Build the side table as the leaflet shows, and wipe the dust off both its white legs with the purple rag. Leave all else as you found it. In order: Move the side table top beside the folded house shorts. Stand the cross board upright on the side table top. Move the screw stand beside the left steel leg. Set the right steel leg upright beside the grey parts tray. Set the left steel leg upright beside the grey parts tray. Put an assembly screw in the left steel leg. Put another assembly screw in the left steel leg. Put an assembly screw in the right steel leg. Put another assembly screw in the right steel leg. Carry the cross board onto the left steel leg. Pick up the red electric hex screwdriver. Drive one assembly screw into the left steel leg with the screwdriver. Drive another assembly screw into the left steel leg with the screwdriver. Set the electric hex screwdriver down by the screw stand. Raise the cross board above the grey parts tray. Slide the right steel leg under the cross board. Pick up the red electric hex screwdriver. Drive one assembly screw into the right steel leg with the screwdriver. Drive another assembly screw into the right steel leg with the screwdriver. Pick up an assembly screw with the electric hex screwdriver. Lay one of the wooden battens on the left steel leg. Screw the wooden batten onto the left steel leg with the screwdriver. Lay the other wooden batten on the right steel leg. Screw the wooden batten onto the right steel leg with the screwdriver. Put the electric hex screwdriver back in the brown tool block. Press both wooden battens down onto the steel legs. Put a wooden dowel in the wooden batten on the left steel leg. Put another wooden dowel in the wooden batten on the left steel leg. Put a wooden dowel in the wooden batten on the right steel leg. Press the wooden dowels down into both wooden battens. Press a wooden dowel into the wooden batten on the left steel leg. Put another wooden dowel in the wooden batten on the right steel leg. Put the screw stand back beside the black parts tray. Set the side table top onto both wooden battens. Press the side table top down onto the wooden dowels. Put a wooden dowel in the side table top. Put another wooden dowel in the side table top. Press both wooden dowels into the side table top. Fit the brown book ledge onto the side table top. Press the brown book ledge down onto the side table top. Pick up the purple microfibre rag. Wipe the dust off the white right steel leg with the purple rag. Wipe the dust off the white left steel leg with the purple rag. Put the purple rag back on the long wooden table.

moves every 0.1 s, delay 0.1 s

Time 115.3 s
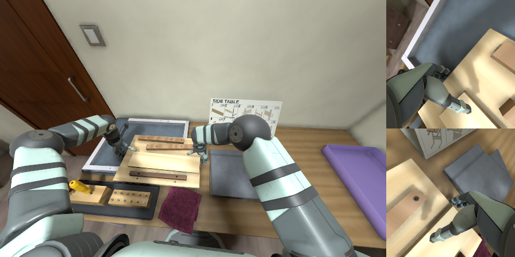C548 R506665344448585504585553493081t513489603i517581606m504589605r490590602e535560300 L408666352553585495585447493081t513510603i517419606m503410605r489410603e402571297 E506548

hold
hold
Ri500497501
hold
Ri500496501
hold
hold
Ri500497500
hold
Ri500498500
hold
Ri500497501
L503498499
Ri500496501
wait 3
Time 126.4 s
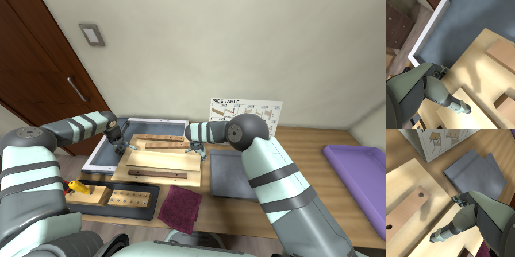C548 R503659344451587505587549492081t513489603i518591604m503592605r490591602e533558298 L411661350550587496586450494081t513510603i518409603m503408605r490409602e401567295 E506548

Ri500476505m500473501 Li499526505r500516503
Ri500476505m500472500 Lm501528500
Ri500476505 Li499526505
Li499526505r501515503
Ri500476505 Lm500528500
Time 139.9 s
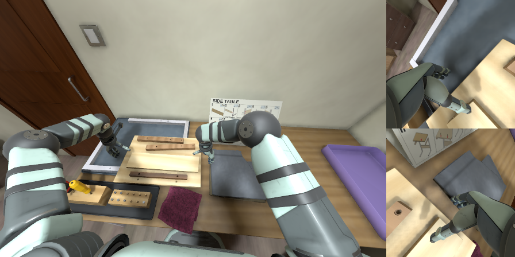C548 R514663343452587505587549492081t513490603i518589604m504590605r489590602e540558301 L399664351549587496587450494081t513510603i517412605m504411605r490410602e401570296 E506548

R496501500500499501500 L506500498
R489502501500498503500 L513501497501500499500
R484503502501498503500 L520502497501500498500
R483503501501498503500 L521502497501499497500
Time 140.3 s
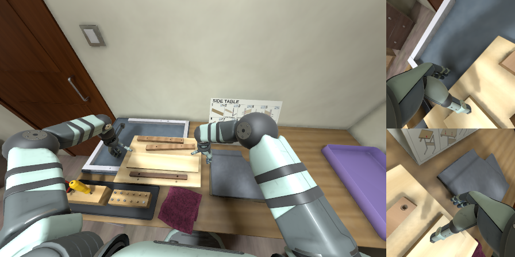C548 R510664344449586504586551494081t513490603i518589604m504590605r489590602e538560301 L404665350551586496586449494081t513510603i517412605m504411605r490410602e400570296 E506548

R484502501 L519502497
R487501500500499502500 L515501497500500499500
R490499499 L512499498
R491499499 L511498498
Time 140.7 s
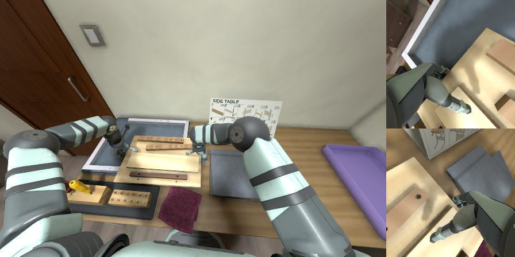C548 R504665345447585504585553495081t513490603i518590604m504591605r489590602e536562300 L410666350552585497585448494081t513510603i517410604m504409605r490410602e401570296 E506548

R490499499 L512499498
R489500499i500496502m500495501 L513499499i500503501m500504501r500502500
R488500499i500494503m500492502r501495502 L515499499i500506502m500507501
R488500499i500491503m500490502 L514500499i500508503m499509502r500506502
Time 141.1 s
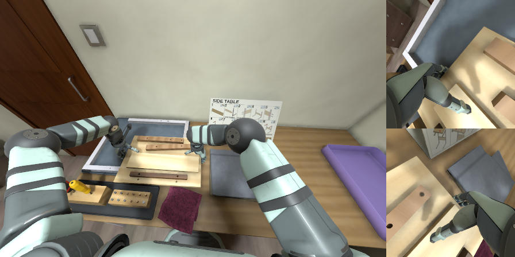C548 R503665345449586504586551494081t513490603i518596601m503597603r489595600e533563300 L412666350551586497586449495081t513510603i518405602m504404604r490405600e401570297 E506548

R488500498i500489504m500488503r501491503 L513500499i500510504m499511502
R489500498i500487505m500486503r501490503 L513499499i500512505m499513503r500509503
Ri500486505m500484503r501489503 Li500513505m499515503r500510503
Ri500485505m500483503r501488504 Li500515505m499516503r500511503
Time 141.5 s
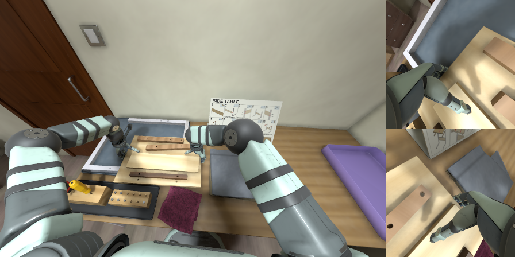C548 R503665345450586504586550494081t513490603i518595602m503596603r489595600e532563300 L412666349550587497587450495081t513510603i518404601m504403603r490405600e402569297 E506548

Ri500484505m500482503r501487504 Li500516505m499517503r500512503
Ri500484505m500482503 Li500518506m500519504r500513504
Ri500483505m500482503r501487503 Li500519506m500520503r500514504
Ri500483505m500481503r501487503 Li500520506m500521503r500515504
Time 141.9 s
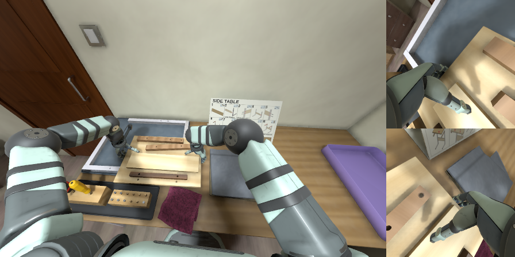C548 R503665345450587504587550494081t513490603i518592603m503593604r489592601e532563299 L412666349549587497587451495081t513510603i518405602m504404604r490406601e402569297 E506548

Ri500483505r501487503 L514499500i500521506m499522503r500515504
Ri500483505m500481502 Li500521506m499523503r500515504
R485498498i500482505m500480502r501487503 L515497500i500522506r500515504
R485495498 L515495500i500522506m500523503r500515503
R485493498i500481505m500479502 L516493500i500522505m500524502r500515503
